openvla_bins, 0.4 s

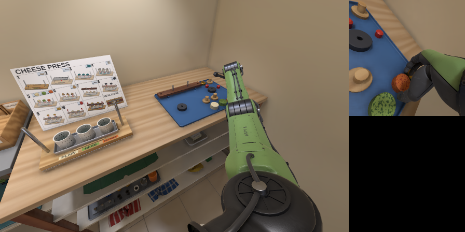R 355 -124 820, 9 80 59, 68 -49 55, 53, tips 15 13 125, 24 81 126, 6 81 125, -10 40 66. Base. Head -38 41. Camera 1352, 0 -75 -66

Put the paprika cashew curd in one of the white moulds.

128 133 133 128 129 129 143 128 128 128 128 128 128 128 128 128 128 128 128 128 128 128 128 128
